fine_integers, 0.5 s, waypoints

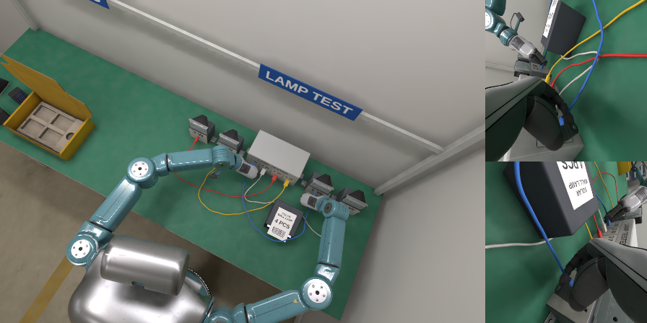R 701 -373 31, 43 -22 -88, -1 97 -25, 0, tips 20 39 104, 19 52 106, 6 45 63. L 700 -87 33, 43 0 -90, 1 100 0, 0, tips 20 -38 105, 20 -51 107, 7 -44 67. Base. Camera 257 -182 1289, 34 11 -93, 45 -89 6
70105,-37296,3135,-875,26811,-3378,0,1969,3939,10420,1938,5168,10620,635,4468,6273,70039,-8707,3332,167,26924,-8,0,2006,-3758,10490,1963,-5062,10697,672,-4396,6739,0,0,0

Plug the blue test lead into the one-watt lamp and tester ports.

71294,-37076,3442,-799,26739,-3354,34,2097,5919,9139,2425,3258,9211,633,4448,6336,71210,-8304,3173,73,26907,-1,0,1921,-5058,9877,2154,-3854,9885,670,-4395,6750,-19,5,-1
